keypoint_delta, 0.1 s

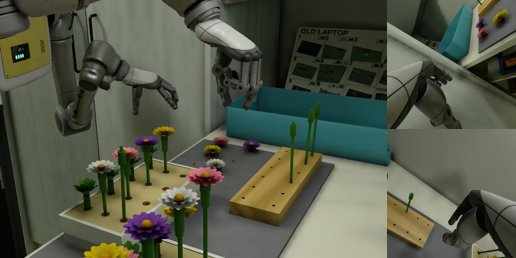R 77 217 758, -1 100 0, 86 1 -52, 10, tips 16 32 134, 16 69 136, 7 47 80, -11 44 71. L -123 388 1269, 18 92 34, -98 21 -4, 104, tips 9 10 133, 25 -112 135, 6 -113 135, -11 -113 131. Base. Camera 459, 0 34 94, 100 1 0

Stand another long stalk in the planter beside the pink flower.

R547510528505501498498500503t500500500i500500500m500500500r500500500 L500500500499500500499500500 B500500500
